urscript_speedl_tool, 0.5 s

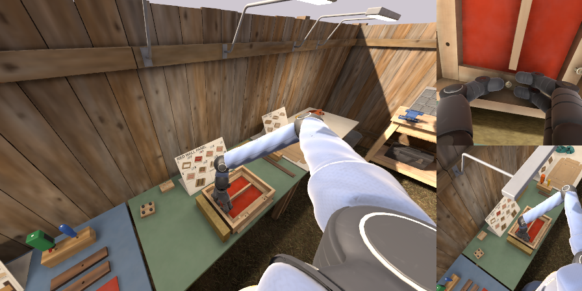R 15 878 517, -1 100 3, 71 3 -70, 18, tips 0 -21 158, 15 20 160, -15 20 160. Base. Camera 927, 0 60 80, 100 0 0

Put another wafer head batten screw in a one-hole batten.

speedl(in_tool([-0.001, -0.020, -0.109, 0.00, 0.00, -0.01]), a=5)
rq_move(224)
set_thumb([0.000, 0.000, 0.000])
set_index([0.000, 0.000, 0.000])
set_middle([0.000, 0.000, 0.000])
set_base([0.000, 0.000, 0.000])
